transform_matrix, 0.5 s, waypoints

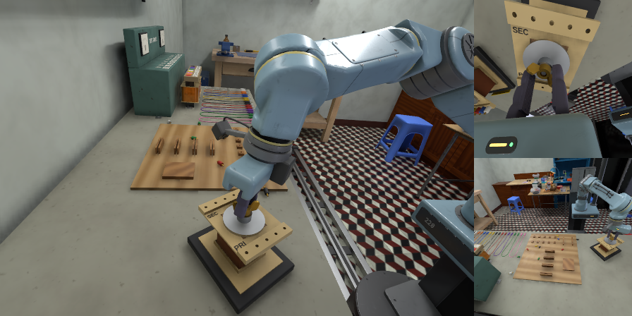R 745 92 131, 13 2 -99, -55 -83 -9, 26. Base. Camera 810 376 377, -11 -85 -51, -99 7 9
matrix: 0.822 -0.553 0.134 0.745 -0.561 -0.828 0.024 0.092 0.098 -0.095 -0.991 0.131; gripper: 0.026
base: 0.000 0.000 0.000

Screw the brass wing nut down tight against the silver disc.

matrix: 0.311 -0.940 0.141 0.740 -0.950 -0.311 0.026 0.099 0.019 -0.142 -0.990 0.130
